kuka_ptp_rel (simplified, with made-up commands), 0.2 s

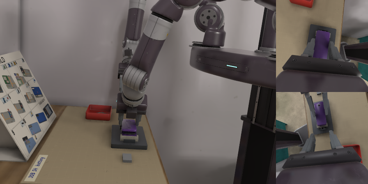R joints 42 31 45 100 63 38 6, 330 -265 142, 20 56 -81, 94 -33 0, 48. L joints -30 57 34 70 77 39 30, 371 -151 77, -21 -59 -78, -94 33 0, 47. Torso joints 845. Base. Camera 761 760 391, -41 -89 -21, -91 40 8

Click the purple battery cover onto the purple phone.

L: PTP_REL {A1 0.91, A2 1.52, A3 0.12, A4 -1.26, A5 0.45, A6 1.58, A7 -1.08}
L: GRIP(36.6)
